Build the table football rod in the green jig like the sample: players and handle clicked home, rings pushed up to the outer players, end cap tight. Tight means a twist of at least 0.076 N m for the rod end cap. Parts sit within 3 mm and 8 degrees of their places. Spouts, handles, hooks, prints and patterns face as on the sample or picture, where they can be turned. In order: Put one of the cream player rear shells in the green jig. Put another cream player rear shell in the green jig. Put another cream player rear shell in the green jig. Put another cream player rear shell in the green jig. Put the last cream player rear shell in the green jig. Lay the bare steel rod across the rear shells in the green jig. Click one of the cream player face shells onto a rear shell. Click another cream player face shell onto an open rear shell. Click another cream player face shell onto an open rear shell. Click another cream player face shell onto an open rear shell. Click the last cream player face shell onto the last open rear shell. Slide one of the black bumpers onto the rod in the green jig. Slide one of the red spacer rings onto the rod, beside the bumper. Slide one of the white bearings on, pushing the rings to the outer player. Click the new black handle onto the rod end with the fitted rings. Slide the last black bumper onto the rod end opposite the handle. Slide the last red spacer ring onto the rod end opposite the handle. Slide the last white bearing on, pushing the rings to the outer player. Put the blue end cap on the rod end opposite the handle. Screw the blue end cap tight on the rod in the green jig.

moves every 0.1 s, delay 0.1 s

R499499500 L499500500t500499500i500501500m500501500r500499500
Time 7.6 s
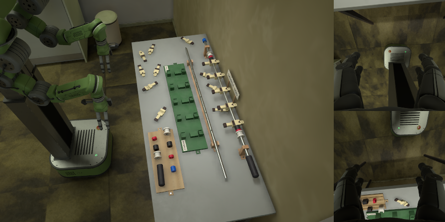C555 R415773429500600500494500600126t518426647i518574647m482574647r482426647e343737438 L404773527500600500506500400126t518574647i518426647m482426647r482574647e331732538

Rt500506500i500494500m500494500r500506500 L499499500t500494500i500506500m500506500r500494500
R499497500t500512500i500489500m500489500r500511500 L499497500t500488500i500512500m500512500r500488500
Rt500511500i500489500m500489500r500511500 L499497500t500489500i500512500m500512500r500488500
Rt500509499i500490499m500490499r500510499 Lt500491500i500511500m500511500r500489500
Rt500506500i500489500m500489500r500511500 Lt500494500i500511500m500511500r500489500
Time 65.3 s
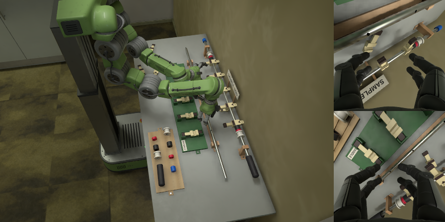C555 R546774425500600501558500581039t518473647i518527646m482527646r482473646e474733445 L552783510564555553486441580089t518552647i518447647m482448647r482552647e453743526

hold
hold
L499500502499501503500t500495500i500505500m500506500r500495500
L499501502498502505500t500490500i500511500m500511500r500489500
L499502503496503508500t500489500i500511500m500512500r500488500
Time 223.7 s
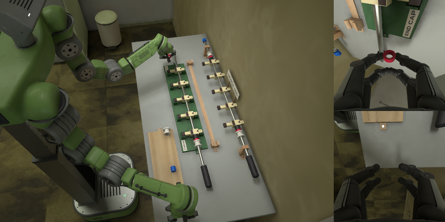C555 R509773307500600502599500517041t519471646i518529647m482529646r482471646e443735339 L497783559518582554407532482020t519517645i518482646m482495641r482504641e422742479

L509499568502502495500i499547468
L508506564501501495500i499547468
L506519548501501495500i499547468
L503529530i499547468
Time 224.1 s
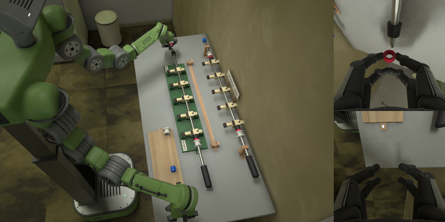C555 R509773307500600502599500517041t519471646i518529647m482529646r482471646e443735339 L501784586524580555409539484020t519517645i518482646m482495641r482504641e430733496

L501524513i499547468
L500511503i499547468
Li499547468
L499500499i499547468
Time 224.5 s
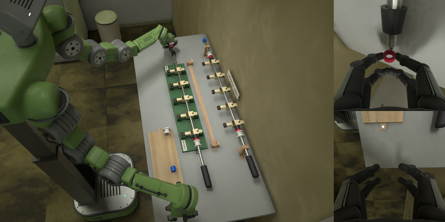C555 R509773307500600502599500517041t519471646i518529647m482529646r482471646e443735339 L502793592526579555410540485020t519517645i518482646m482495641r482504641e433728502

Li499547468
Li499547468
Li499547468
Li499547468
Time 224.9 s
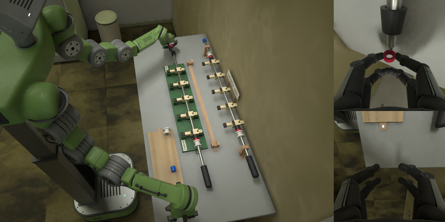C555 R509773307500600502599500517041t519471646i518529647m482529646r482471646e443735339 L502793592526579555410540485020t519517645i518482646m482495641r482504641e433728502

Li499547468
Li499547468
L499498498i499547468
L499498497i499547468
Li499547468
Li499547468
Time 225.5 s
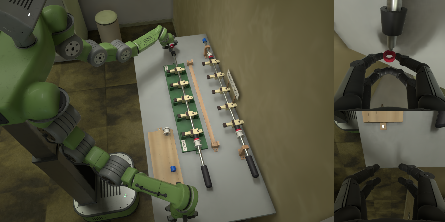C555 R509773307500600502599500517041t519471646i518529647m482529646r482471646e443735339 L502793591526579555410540485020t519517645i518482646m482495641r482504641e432729502

Li499547468
Li499547468
L499499497i499547468
L499500493i499547468
L500501489i499547468
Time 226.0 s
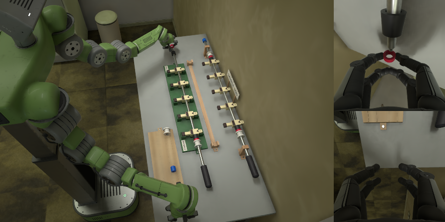C555 R509773307500600502599500517041t519471646i518529647m482529646r482471646e443735339 L502793591526579555410540485020t519517645i518482646m482495641r482504641e432729501

L500502488i499547468
L500501488i499547468
L500500488i499547468
L501499487i499547468
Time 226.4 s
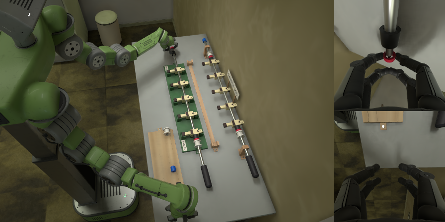C555 R509773307500600502599500517041t519471646i518529647m482529646r482471646e443735339 L502794586526579555410540485020t519517645i518482646m482495641r482504641e431732498

L502500483i499547467
L502499484i499547468
Li499547468
L499499498i499547467
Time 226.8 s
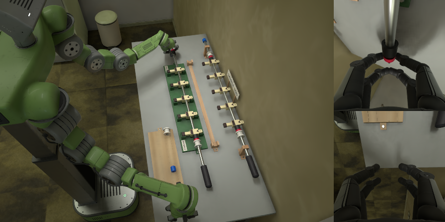C555 R509773307500600502599500517041t519471646i518529647m482529646r482471646e443735339 L503794580526579555410540485020t519517646i518482646m482495641r482504641e430735494

Li499547467
Li499547467
Li499547467
Li499547467
L499500500i499547467
Li499547467
Li499547467
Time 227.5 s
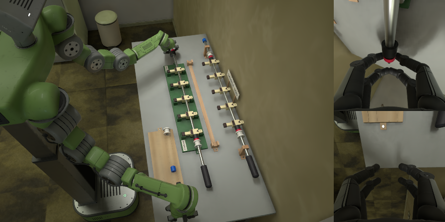C555 R509773307500600502599500517041t519471646i518529647m482529646r482471646e443735339 L503794580526579555410540485020t519517646i518482646m482495641r482504641e430735494

Li499547467
Lt500468482i499547467
Lt500475488i499538478m500525484r500476484
L499498500t500491497i500515495m500509496r500491496
Lt500501500i500500501m500500501r500500501
L499498500t500501500i500499500m500499500r500501500
L499498499t500501499i500499499m500499499r500501499
L499498499t500501500i500498499m500499499r500501499
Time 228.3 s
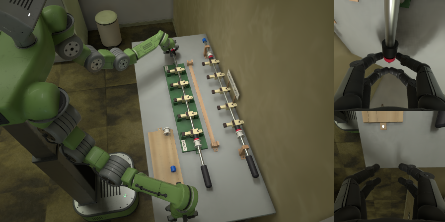C555 R509773307500600502599500517041t519471646i518529647m482529646r482471646e443735339 L503794580526579555410540485024t519520646i518480647m482493643r482506642e430735494

Lt500505500i500495500m500492501r500508501
Lt500508500i500493500m500486503r500515503
Lt500506501i500495501m500485504r500516504
Lt500502500i500498500m500489503r500512503
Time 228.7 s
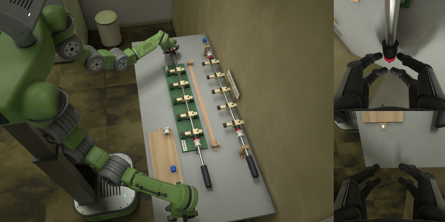C555 R509773307500600502599500517041t519471646i518529647m482529646r482471646e443735339 L503793580526579555410540485033t519525646i518476646m482486643r482513643e430735494

L498497500t499501500i500498500m500492502r500509502
L494485499m500494501
L490473495
L490471478500500501500
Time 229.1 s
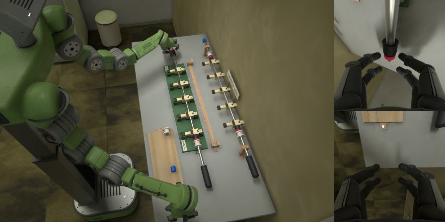C555 R509773307499600502599500517041t519471646i518529647m482529646r482471646e443735339 L503791580526579555410540485040t518528646i518473646m482474646r482526646e429736493

L493478460500501503500
L496488445500501504500
L497496438500500505500
L497502436500500506500
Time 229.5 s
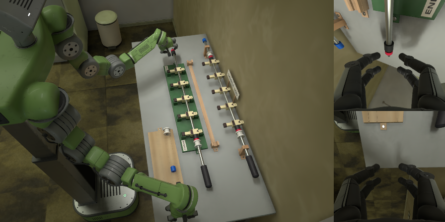C555 R508773307500600502599500517041t519471646i518529647m482529646r482471646e443735339 L500782565525580555408538486041t518528646i518472646m482472646r482527646e424741484

L498503436499501506500
L497504436499501505500
L497503436499501505500
L496504436499500505500
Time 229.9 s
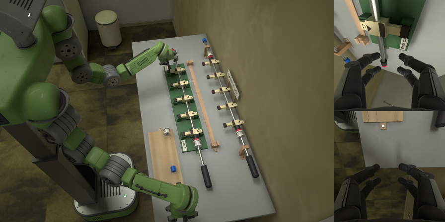C555 R509773307499600502599500517041t519471646i518529647m482529646r482471646e443735339 L499783538519581555406531487041t518528646i518472646m482472646r482527646e418746471

L497503436499500505500
L497503435499501506500
L497503435499501506500
L497504436499501505500
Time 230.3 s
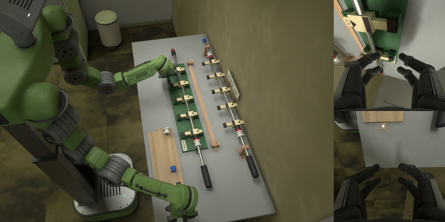C555 R509773307499600502599500517041t519471646i518529647m482529646r482471646e443735339 L498784511514583554404524488041t518528646i518472646m482472646r482527646e415747462

L497503436499501505500
L496504436499501506500
L497503436498500506500
L497503436498500505500
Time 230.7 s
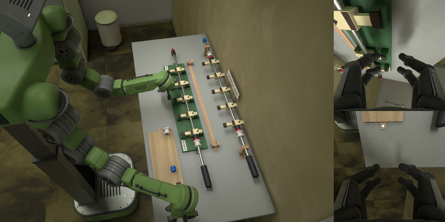C555 R509773307499600502599500517041t519471646i518529647m482529646r482471646e443735339 L497785484508584553402517490041t518528646i518472646m482472646r482527646e415746455

L497503436499501505500
L497503436499501505500
L497503437498501505500
L496503437498501505500
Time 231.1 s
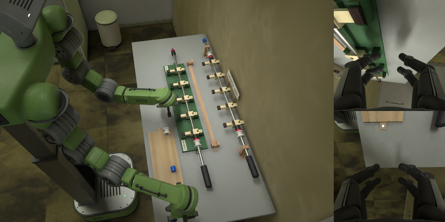C555 R509773307499600502599500517041t519471646i518529647m482529646r482471646e443735339 L496787457503585552401509490041t518528646i518472646m482472646r482527646e420743446

L496503438498501505500
L497502444498501504500
L497501453499501504500
L497500471
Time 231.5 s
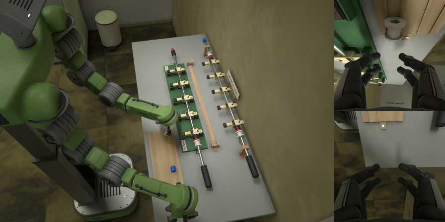C555 R509773307500600502599500517041t519471646i518529647m482529646r482471646e443735339 L495788431498586551400502492041t518528646i518472646m482472646r482527646e427738435

L498500488499500501500
L498500498
L499499500
hold
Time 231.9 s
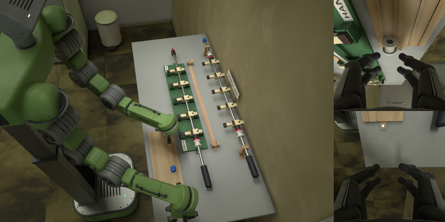C555 R509773307500600502599500517041t519471646i518529647m482529646r482471646e443735339 L494789423496586551400500492041t518528646i518472646m482472646r482527646e430736431

hold
hold
hold
hold
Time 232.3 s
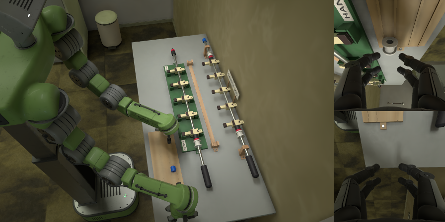C555 R509773307500600502599500517041t519471646i518529647m482529646r482471646e443735339 L494789423496586550400500492041t518528646i518472646m482472646r482527646e430736431

L499499502
hold
L499499502
hold
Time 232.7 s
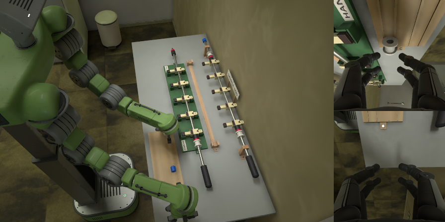C555 R509773307500600502599500517041t519471646i518529647m482529646r482471646e443735339 L494789423496586550400500492041t518528646i518472646m482472646r482527646e430736431

hold
L498507501
L498515501499500500500
L498516502
L499513501
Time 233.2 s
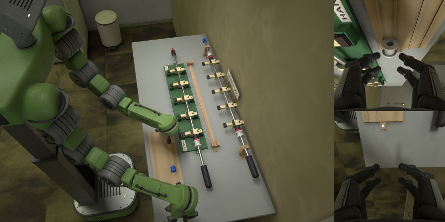C555 R509773307500600502599500517041t519471646i518529647m482529646r482471646e443735339 L494792423496586550400500492041t518528646i518472646m482472646r482527646e430737431

L499509501
L498507501
hold
hold
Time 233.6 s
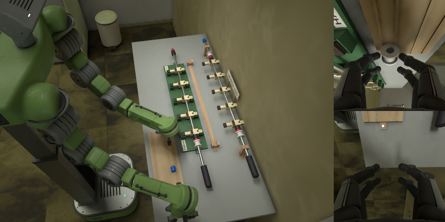C555 R509773307500600502599500517041t519471646i518529647m482529646r482471646e443735339 L494796423496587550400500492041t518528646i518472646m482472646r482527646e430739431

hold
hold
Lt500496500i500505500m500505500r500495500
Lt500490500i500511500m500511500r500490500
Lt500489500i500512500m500512500r500489500
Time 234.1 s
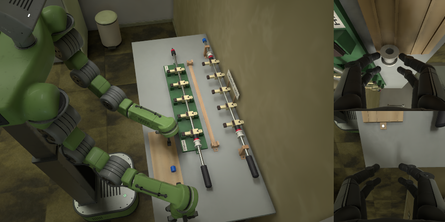C555 R509773307500600502599500517041t519471646i518529647m482529646r482471646e443735339 L494797423496587550400500492039t518527646i518473646m482473646r482527646e430739431

Lt500489500i500511500m500511500r500489500
Lt500495498i500510497m500509497r500491497
L499500501t500482492i500528486m500525487r500476488
Lt501471483i500543472m500537475r500464475
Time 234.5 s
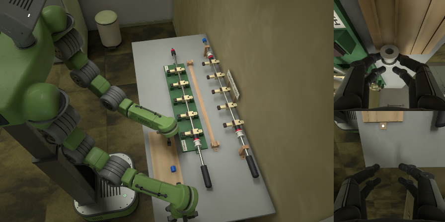C555 R509773307500600502599500517041t519471646i518529647m482529646r482471646e443735339 L494797423496587550400500492023t518519647i518480648m482486646r482514646e430739431

Lt501468481i500545469m500533475r500467476
Lt500465480i500546469m500531478r500468478
hold
Lr500469479
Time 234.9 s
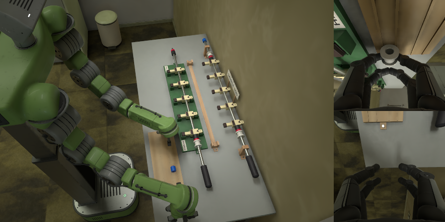C555 R509773307499600502599500517041t519471646i518529647m482529646r482471646e443735339 L494797423496587550400500492020t519518646i518482646m482496640r482505640e430739431

hold
hold
L499486507
L500475516500499499500
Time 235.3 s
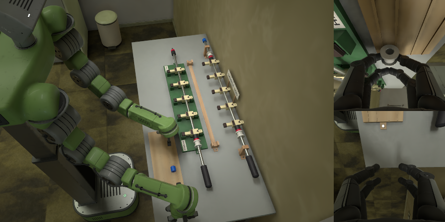C555 R509773307500600502599500517041t519471646i518529647m482529646r482471646e443735339 L494797423496587550400500492020t518518646i518482646m482495641r482505641e430739431

L501476536500499497500
L501484556501499496500
L500490567502499496500
L501492568502499496500
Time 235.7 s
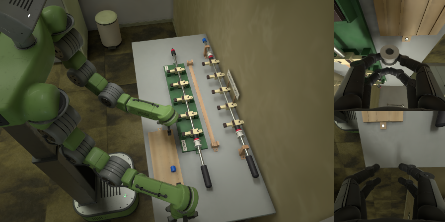C555 R509773307499600502599500517041t519471646i518529647m482529646r482471646e443735339 L495788437498587550400503491020t518518646i518482646m482495641r482505641e426741439

L502492568502499495500
L502492567501499495500
L502492567501499495500
L502492568502499495500
